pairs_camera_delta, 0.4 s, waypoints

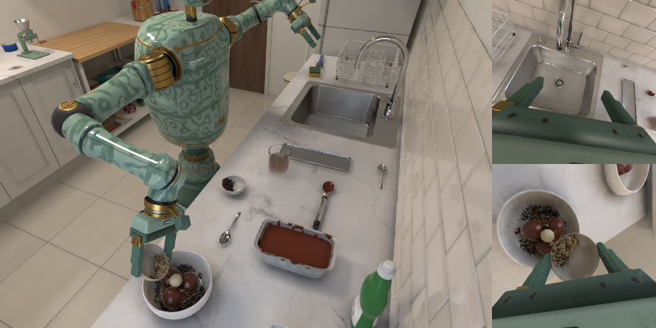R -211 222 686, -18 96 20, -48 9 -87, 83. L 298 -530 1298, 67 70 25, -33 58 -74, 110. Base. Camera 716, 0 -79 -62

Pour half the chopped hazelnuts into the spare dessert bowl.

R: position x=+46 y=-26 z=+6 rotation rx=+0.2 ry=+2.5 rz=-12.1 grip=-4 | L: position x=+0 y=+0 z=+0 | base forward=+0 left=+0 turn_left=+0.0
